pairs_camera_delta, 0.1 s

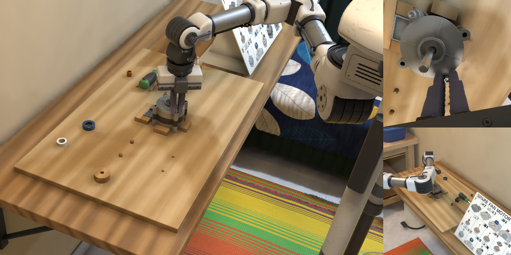R -40 -51 1387, -8 79 61, 98 -4 18, 8. Base. Camera 898, 9 -79 -60

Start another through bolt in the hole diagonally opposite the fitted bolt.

position x=-1 y=+0 z=-1 rotation rx=-2.6 ry=+23.9 rz=+18.8 grip=-8 | base forward=+0 left=+0 turn_left=+0.0
